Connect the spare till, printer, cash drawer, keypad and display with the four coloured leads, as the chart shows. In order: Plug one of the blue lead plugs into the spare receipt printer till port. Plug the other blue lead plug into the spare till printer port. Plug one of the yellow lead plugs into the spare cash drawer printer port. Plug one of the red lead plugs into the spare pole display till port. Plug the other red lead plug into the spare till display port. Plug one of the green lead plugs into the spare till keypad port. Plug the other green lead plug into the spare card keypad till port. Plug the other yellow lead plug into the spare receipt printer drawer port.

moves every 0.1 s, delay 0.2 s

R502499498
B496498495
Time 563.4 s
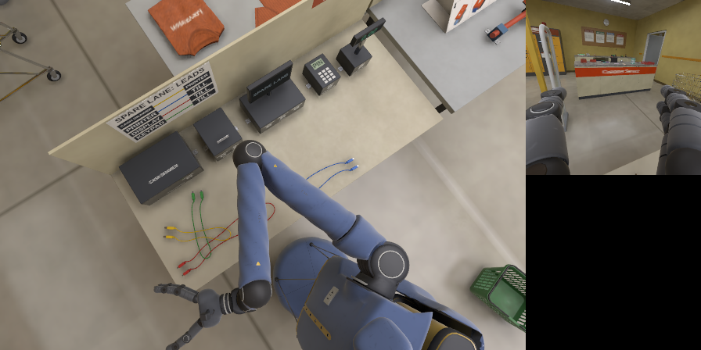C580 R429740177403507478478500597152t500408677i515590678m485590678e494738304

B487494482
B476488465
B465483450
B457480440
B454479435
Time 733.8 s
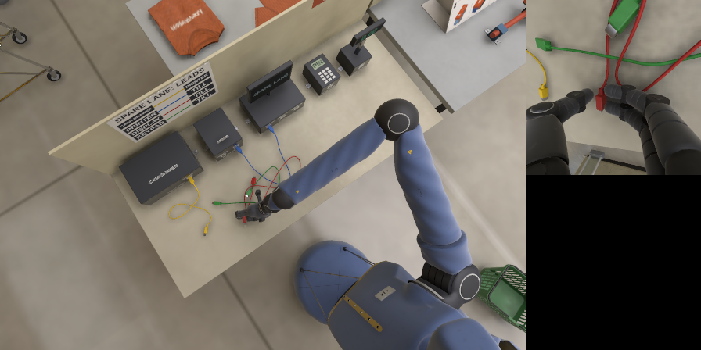C580 R489833258462591484592539506019t500455676i515495666m485497667e600695321

hold
hold
R499502499
hold
hold
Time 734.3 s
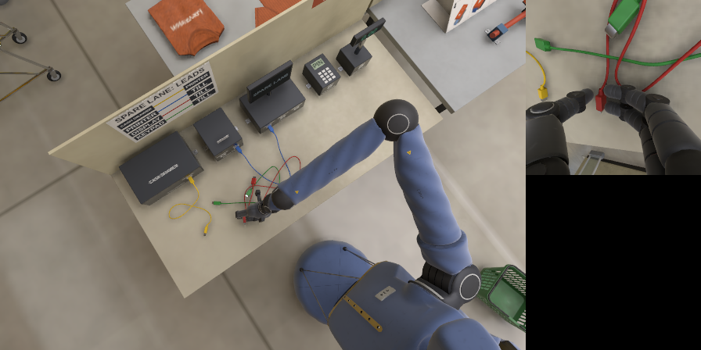C580 R489833258462591484592539506018t500455676i515495666m485497667e600695320

hold
hold
hold
R499503499
R499504499
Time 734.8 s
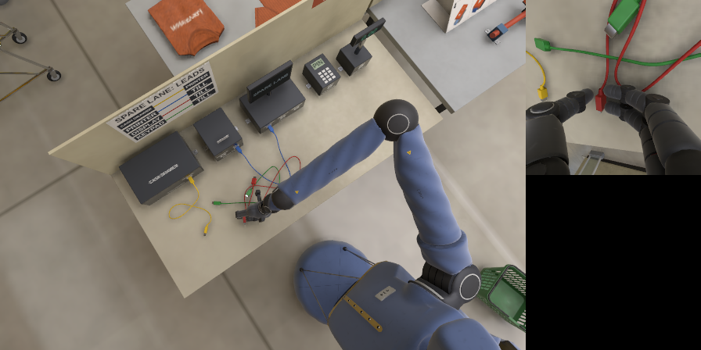C580 R489833258462591484592539506018t500455676i515494666m485497667e600695320

hold
hold
Rt500516501i500499498
Rt500513502
Rt500514502
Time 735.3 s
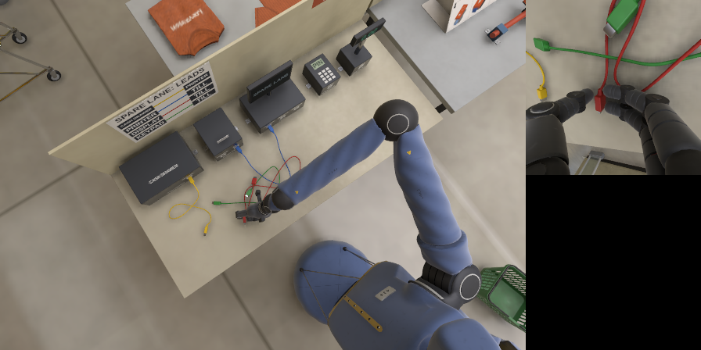C580 R490833258463591484592539506018t500455676i515494665m485497667e599695320

Rt500514501
Rt500515500m500499500
Rt500518498m500498500
Rt500517497m500495499
R500504499i500498500m500493498
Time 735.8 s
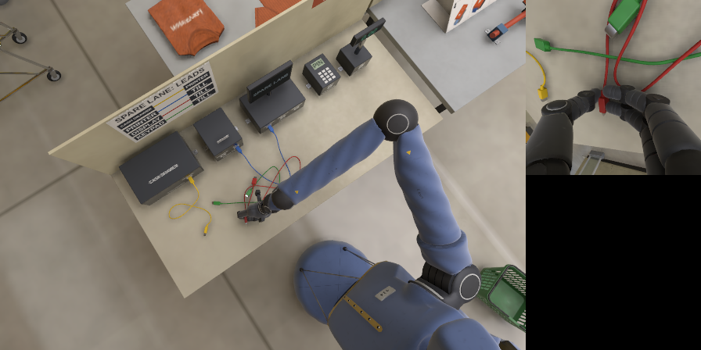C580 R489833258462591484592539506004t500469680i515493663m485498668e600696320

Ri500496499m500490495
Ri500494499m500489494
hold
hold
R497503499500505499500
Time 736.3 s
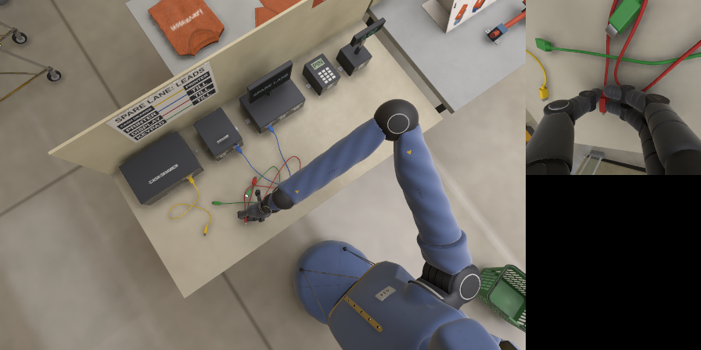C580 R489833258462591484592540506003t500470681i515494665m485498669e600696321

R494501498500510499500e492500496
R491500497500514500500e488500493
R489500496500517500500e485501492
R488500496500521500500e480501489
R486500496501523500500
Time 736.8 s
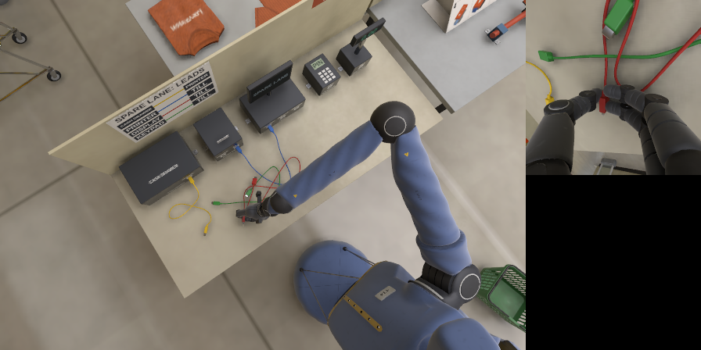C580 R487833258460591490592539491003t500470681i515494666m485497669e597695319

R487501496501520501500
R489502496500517501500
R493503497500513500500
R494504497501509500500i500498497m500498498
Ri500498495m500497496
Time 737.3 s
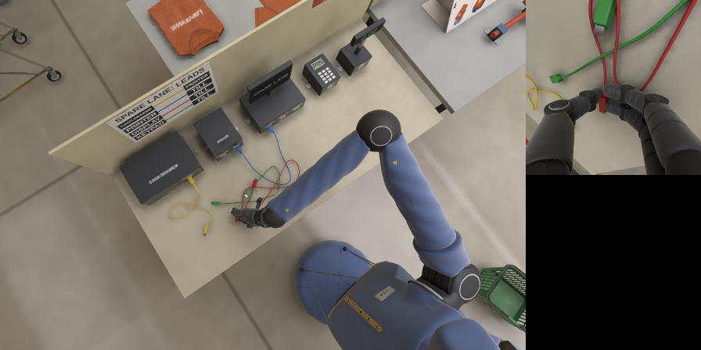C580 R481833257459591505583539459003t500470681i515494666m485497669e586694312

R498504498500502500500m500496495
Ri500496494m500493493
Ri500493494m500490493
Rt500492499i500494499m500488493
Rt500484499i500493500m500488495
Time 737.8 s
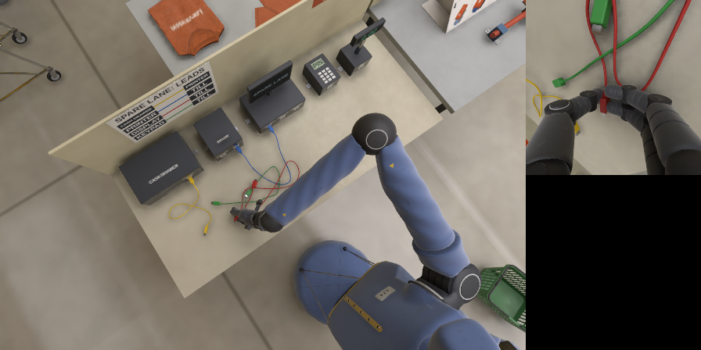C580 R480833257459591508580540455003t500472681i515496664m485499667e583694310

R499503498t500486498i500492500m500489497
Rt500485498i500502505m500494501
Rt500482498i500507505m500503504
Rt500489499i500508504m500507503
Rt500498499m500508502
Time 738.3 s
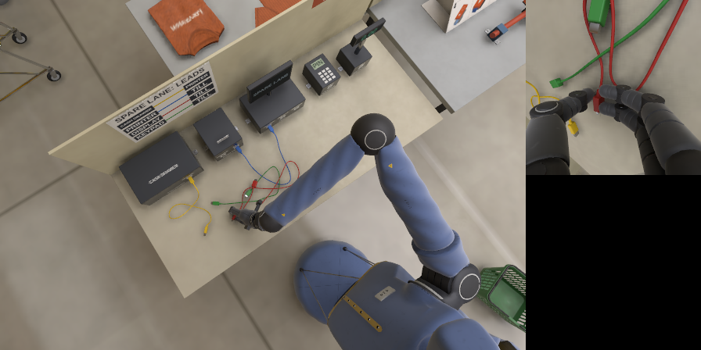C580 R480833257460591508580539454013t500453679i515488664m485488664e583695310

R500501498t500506499i500507503
Rt500508499
hold
Rt500504500
Rt500502500
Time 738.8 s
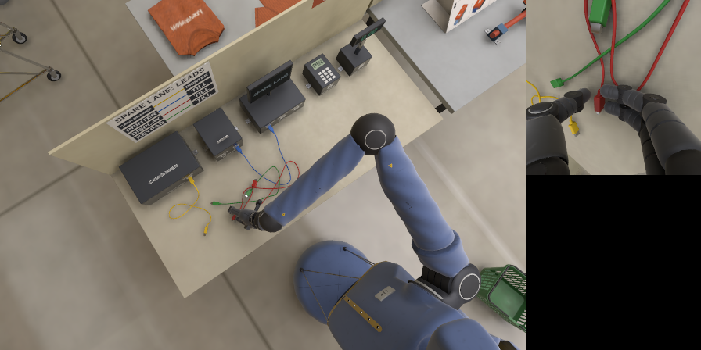C580 R479833257460591508580539454019t500451677i515489663m485496667e583695310

hold
hold
Rt500501500
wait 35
R500489498e504493499
R500478498500501500500
R497476499500506500500
R494481500500512500500
R489486501500518500500
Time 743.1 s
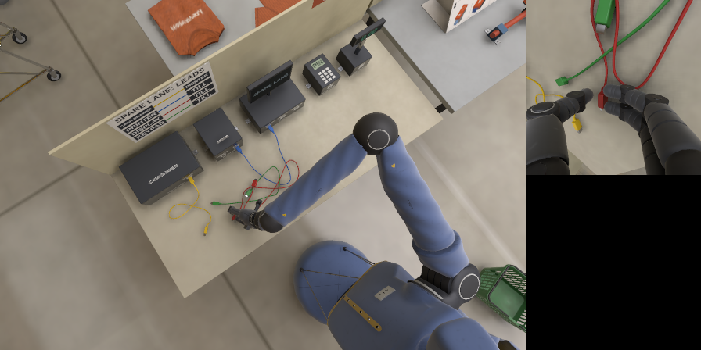C580 R479829257460591508580539454019t500454677i515495666m485496667e584691309

R485487502500523500500e477494478
R483490502501527500500e471495473
R482491503501529500500e468499470
R481493503501530500500e467503470
R481493503501530500500e468506470
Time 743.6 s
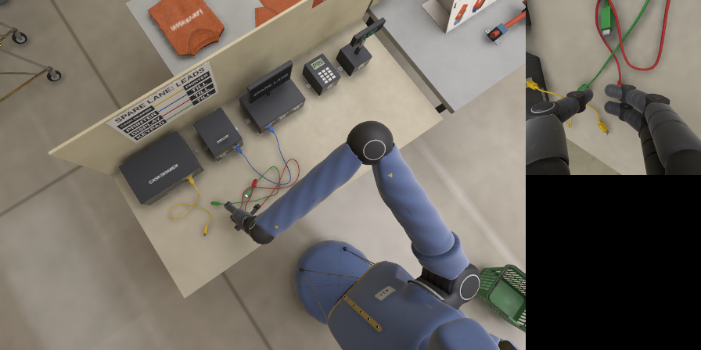C580 R473821259465591521558539429019t500454677i515496667m485496667e575687299

R481497503501529500500e467510469
R481501504501528500500
R485506503501523500500
R491511501501517500500
R496512500501511501500
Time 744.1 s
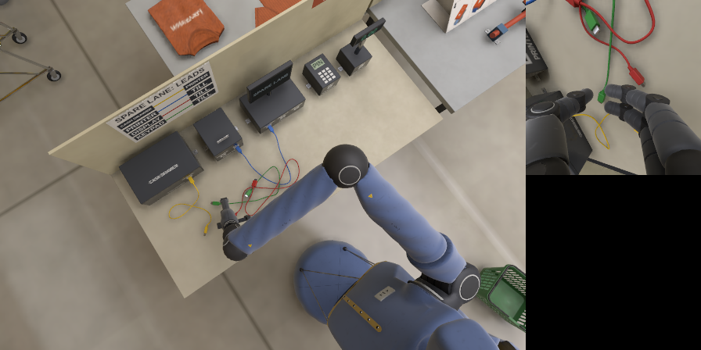C580 R463820262481591536512539409019t500454677i515496667m485496667e559690284

R499510499501506501500
R501506499
hold
hold
hold
